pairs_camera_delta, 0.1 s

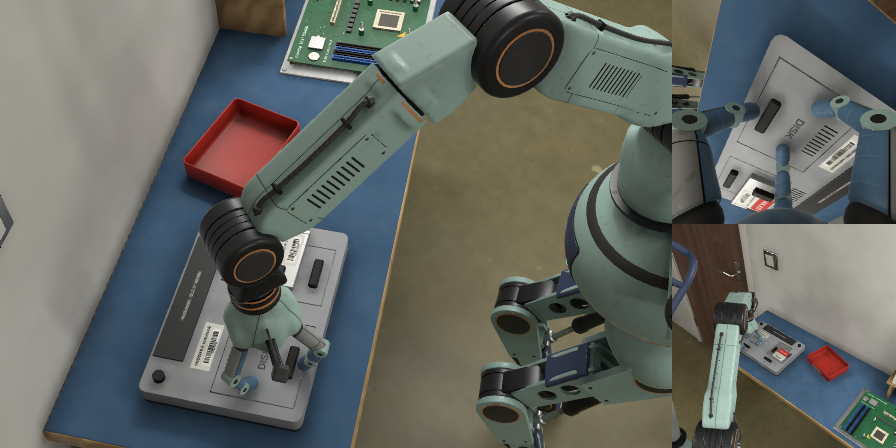R -79 177 1135, 9 63 78, -97 -11 20, 63, tips 0 -38 139, 37 20 139, -34 17 138. Base. Camera 1052, 0 -60 -80

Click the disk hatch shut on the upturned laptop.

position x=+3 y=-3 z=-1 rotation rx=+0.6 ry=+1.2 rz=-1.2 grip=-10 thumb thumb_x=+0 thumb_y=+2 thumb_z=-1 index index_x=-13 index_y=-4 index_z=-3 middle middle_x=+5 middle_y=+2 middle_z=+0 | base forward=+0 left=+0 turn_left=+0.0
